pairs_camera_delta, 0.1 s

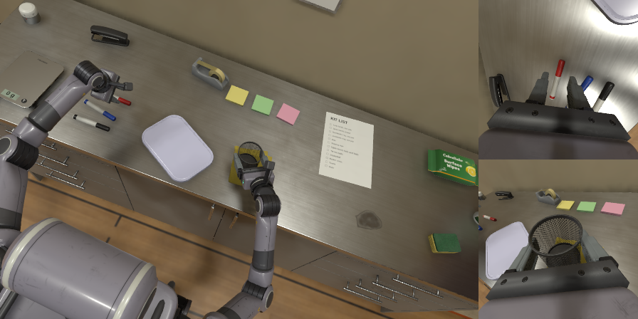R 33 -9 1102, -24 -68 69, 97 -11 24, 79. L -425 -228 1153, 2 7 100, -33 94 -6, 38. Camera 1089, 16 -43 -89

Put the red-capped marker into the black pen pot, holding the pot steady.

R: position x=-56 y=-20 z=-1 rotation rx=+1.7 ry=-3.0 rz=-5.6 grip=-5 | L: position x=-4 y=-2 z=+2 rotation rx=+0.6 ry=-1.3 rz=+0.6
